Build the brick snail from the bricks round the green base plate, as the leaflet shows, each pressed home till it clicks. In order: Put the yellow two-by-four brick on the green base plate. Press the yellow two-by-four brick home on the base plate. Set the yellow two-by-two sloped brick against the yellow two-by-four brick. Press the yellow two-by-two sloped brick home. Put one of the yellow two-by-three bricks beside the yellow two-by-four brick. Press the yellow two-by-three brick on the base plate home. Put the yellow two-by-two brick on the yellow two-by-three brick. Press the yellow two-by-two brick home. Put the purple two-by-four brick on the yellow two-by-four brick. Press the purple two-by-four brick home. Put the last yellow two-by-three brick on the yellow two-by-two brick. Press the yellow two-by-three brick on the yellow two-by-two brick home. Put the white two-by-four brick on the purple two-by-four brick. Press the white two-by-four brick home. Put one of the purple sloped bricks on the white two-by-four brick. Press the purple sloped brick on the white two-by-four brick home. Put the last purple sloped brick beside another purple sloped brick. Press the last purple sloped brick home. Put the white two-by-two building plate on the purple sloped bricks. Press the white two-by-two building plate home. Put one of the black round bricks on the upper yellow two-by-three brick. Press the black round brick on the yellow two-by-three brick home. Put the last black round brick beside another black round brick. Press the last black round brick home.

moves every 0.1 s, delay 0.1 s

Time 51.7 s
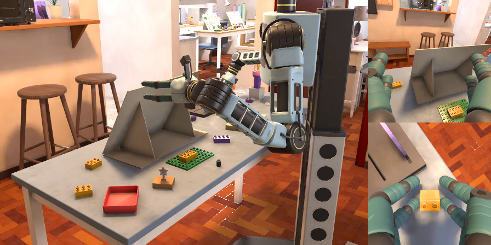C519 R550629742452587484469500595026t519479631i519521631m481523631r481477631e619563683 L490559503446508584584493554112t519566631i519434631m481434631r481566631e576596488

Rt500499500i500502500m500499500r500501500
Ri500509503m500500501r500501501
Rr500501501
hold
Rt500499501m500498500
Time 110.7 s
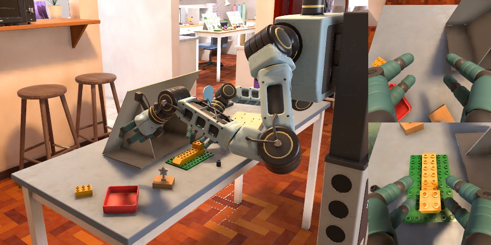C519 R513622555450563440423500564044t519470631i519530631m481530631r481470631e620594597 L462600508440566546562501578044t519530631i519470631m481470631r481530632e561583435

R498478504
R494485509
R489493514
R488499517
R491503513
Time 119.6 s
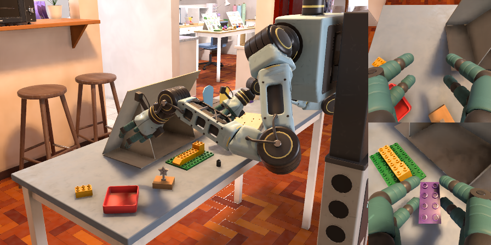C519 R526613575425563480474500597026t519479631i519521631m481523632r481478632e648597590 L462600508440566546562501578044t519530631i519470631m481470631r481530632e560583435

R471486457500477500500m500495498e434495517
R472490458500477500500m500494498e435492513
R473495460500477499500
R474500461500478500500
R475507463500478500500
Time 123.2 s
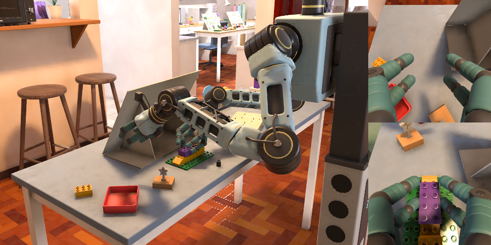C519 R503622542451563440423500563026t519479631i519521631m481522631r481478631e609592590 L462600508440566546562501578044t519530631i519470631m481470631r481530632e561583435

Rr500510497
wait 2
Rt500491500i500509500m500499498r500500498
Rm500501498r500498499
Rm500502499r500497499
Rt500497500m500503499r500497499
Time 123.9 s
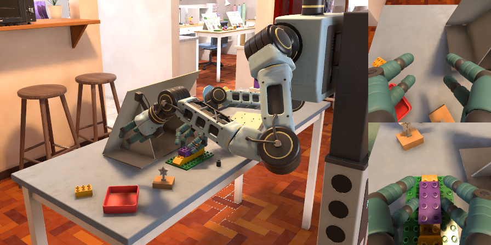C519 R503623542451563440423500563040t519472631i519528631m481523630r481477630e609592590 L462600508440566546562501578044t519530631i519470631m481470631r481530632e561583435

Rm500504500r500495500
Rm500505501r500495501
Rm500505501r500496501
hold
hold
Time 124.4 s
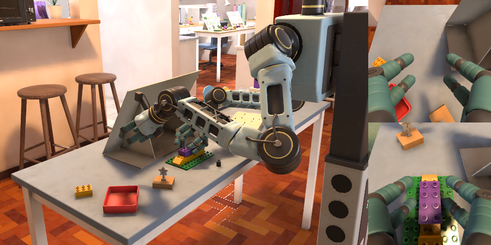C519 R503623542451563440423500563044t519470631i519530631m481529630r481471631e609592590 L462600508440566546562501578044t519530631i519470631m481470631r481530632e561583435

hold
hold
R502500500
R502499501
hold
hold
R503501500
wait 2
R503489500
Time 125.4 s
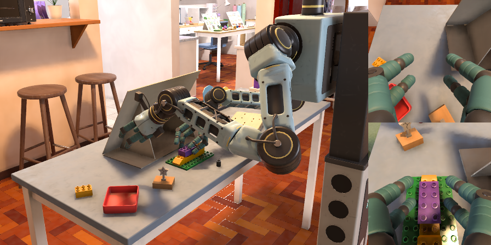C519 R503622543451563440423500563044t519470631i519530631m481530631r481471631e609592590 L462600508440566546562501578044t519530631i519470631m481470631r481530632e561583435

R503479499
R507477496
R513483492
R520492487
R522499485
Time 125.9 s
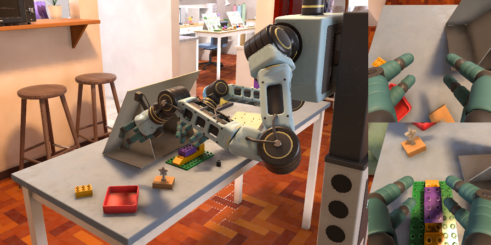C519 R505615541451563440423500564044t519470631i519530631m481530631r481471631e609592591 L462600508440566546562501578044t519530631i519470631m481470631r481530632e561583435

R518505488
R511509493
R505518498
R503524500
R503521500
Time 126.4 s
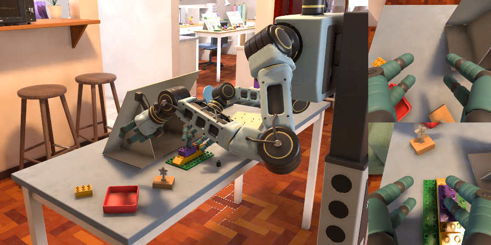C519 R509618538451563440423500564044t519470631i519530631m481530631r481471631e614594590 L462600508440566546562501578044t519530631i519470631m481470631r481530632e561583435

R504515500m500501501
R504504500
R502493501m500500502
R496483506
R490475510499500499500
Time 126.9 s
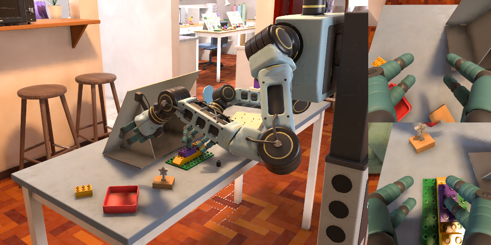C519 R509618538450563440423499563044t519470631i519530631m481531631r481471631e614594589 L462600508440566546562501578044t519530631i519470631m481470631r481530632e560583435

R492478509
hold
hold
hold
hold
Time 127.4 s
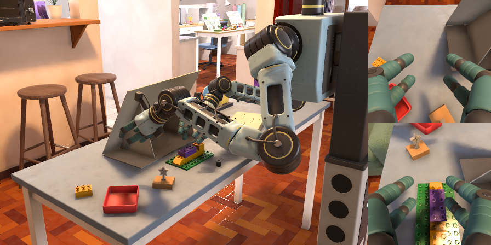C519 R506612541451563440423500563044t519470631i519530631m481530632r481471631e610593591 L462600508440566546562501578044t519530631i519470631m481470631r481530632e561583435

R502497500 L494501494501493500500t500506500i500494500m500494500r500506499
R504493502 L486501489501486500500t500509500i500491500m500491500r500509499
R513488513 L479502486501480501500r500508500
R525486527 L476504485501478501500t500504500
R534486538 L476505484501478501500r500502500
R538489543 L476507485501478501500
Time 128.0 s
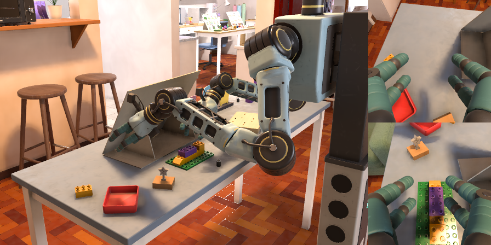C519 R509608544450563440423500564044t519470631i519530631m481530632r481471631e613593594 L455600503432565535546501589060t519538631i519462631m481462631r481538631e559587440

R539494544 L475509484501477501500e466515534
R539500544 L475512484501477501500
R538506545 L475514483500477501500
R538511544 L475516484500477501500
R535514540 L475518484500478501500
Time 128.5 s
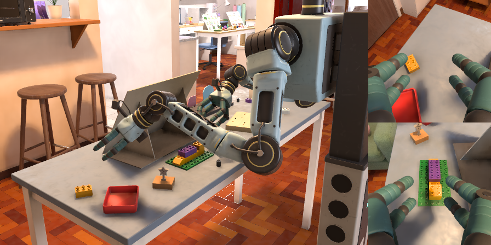C519 R524605563450562440423500564044t519470631i519530631m481530632r481471631e629592604 L443604496424564512516500599061t519539631i519462631m481461631r481539631e553592449

R530515534 L475520485500478501500
R520512522 L475522485500478501500e464505541
R511508511 L475524484500478501500e463503541
R505504504 L477524485500479501500e463500539
L481521487500482501500
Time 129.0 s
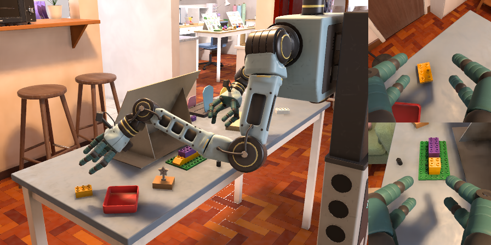C519 R534609575450562440423500563044t519470631i519530631m481530632r481471631e641589609 L432612490424563488484500599061t519539631i519462631m481461631r481539631e546595461

L489514492
L496508496500494500500
hold
hold
hold
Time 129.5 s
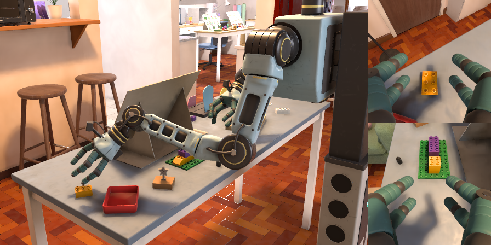C519 R534609576451563440423500563044t519470631i519530631m481530632r481471631e641589609 L426617486426563475468501595061t519539631i519462631m481461631r481539631e541596467

hold
hold
R502502499 L503501499
L503500500
hold
hold
R502502500 L503501499
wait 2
L503517498501501501500t500494500i500506500m500506500r500494500
